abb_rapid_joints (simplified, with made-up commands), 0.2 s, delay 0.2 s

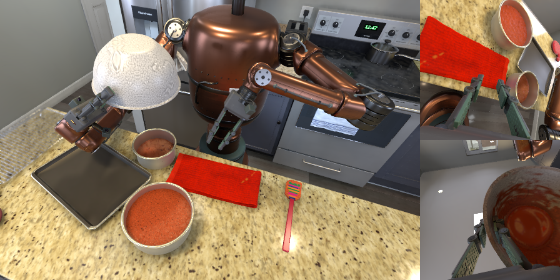R joints 35 33 -12 78 -12 71 83, 601 -206 373, -2 74 67, -99 9 -12, 18. L joints 67 59 -50 133 -112 78 93, 447 54 136, 43 -36 -83, 2 -91 41, 37. Torso joints 424. Camera 1029 175 712, -70 -18 -70, -28 96 4
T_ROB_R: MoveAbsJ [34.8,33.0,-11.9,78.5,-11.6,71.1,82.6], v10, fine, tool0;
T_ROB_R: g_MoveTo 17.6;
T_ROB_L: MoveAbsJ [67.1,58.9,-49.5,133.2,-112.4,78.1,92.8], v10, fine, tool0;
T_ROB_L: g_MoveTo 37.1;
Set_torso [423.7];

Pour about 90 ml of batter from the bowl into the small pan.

T_ROB_R: MoveAbsJ [34.6,36.6,-16.4,79.4,-10.4,71.7,92.4], v100, fine, tool0;
T_ROB_R: g_MoveTo 0.5;
T_ROB_L: MoveAbsJ [67.1,58.9,-49.5,133.2,-112.5,78.2,92.9], v10, fine, tool0;
